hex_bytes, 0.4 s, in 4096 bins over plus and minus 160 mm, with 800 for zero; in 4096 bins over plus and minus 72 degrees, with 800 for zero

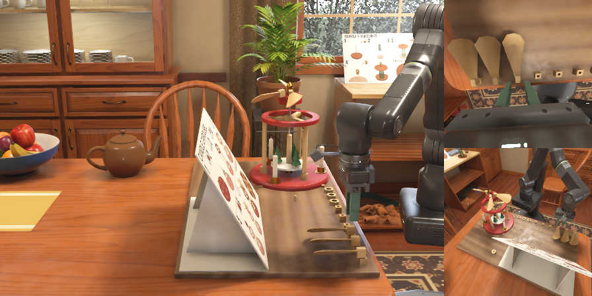R 300 530 1202, 2 100 0, 1 0 100, 28. Base. Camera 1382, 0 29 96, 100 1 0

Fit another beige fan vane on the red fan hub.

8017FE84E7FB7FA803BEE800800800
